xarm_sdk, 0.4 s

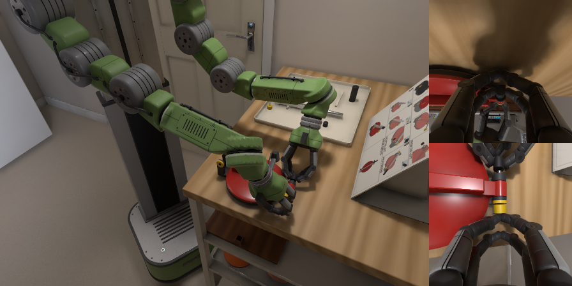R 619 161 32, 10 41 -91, 82 47 31, 0, tips 18 -4 145, 18 5 145, -18 5 145, -18 -5 145. L 554 272 25, 30 -51 -81, 87 49 1, 0, tips 18 6 146, 18 -7 146, -18 -15 146, -18 15 146. Base. Camera 968 -202 671, -68 35 -64, 51 86 -7
right.set_servo_cartesian([618.8, 160.7, 32.1, 161.2, -17.0, 125.6])
right.set_gripper_position(0)
right.move_thumb(18.4, -3.9, 144.8)
right.move_index(18.4, 5.4, 145.2)
right.move_middle(-18.4, 4.8, 145.0)
right.move_ring(-18.4, -4.5, 144.6)
left.set_servo_cartesian([553.6, 272.2, 25.1, 179.5, 36.3, 119.1])
left.set_gripper_position(0)
left.move_thumb(18.5, 5.8, 145.9)
left.move_index(18.4, -7.0, 145.9)
left.move_middle(-18.4, -14.7, 146.4)
left.move_ring(-18.4, 15.1, 146.3)
base.move(0.0, 0.0, 0.0)

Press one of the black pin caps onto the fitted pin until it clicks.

right.set_servo_cartesian([618.6, 161.8, 32.5, 161.2, -17.0, 125.6])
right.move_thumb(18.4, 14.3, 134.7)
right.move_index(18.4, -21.8, 129.1)
right.move_middle(-18.4, -20.3, 129.9)
right.move_ring(-18.4, 19.7, 130.4)
left.set_servo_cartesian([556.5, 266.8, 25.0, 179.5, 36.3, 119.1])
left.move_thumb(18.5, 3.1, 145.1)
left.move_index(18.4, -3.0, 143.9)
left.move_middle(-18.4, -9.6, 144.7)
left.move_ring(-18.4, 10.1, 144.3)
base.move(-0.2, 0.0, 0.0)
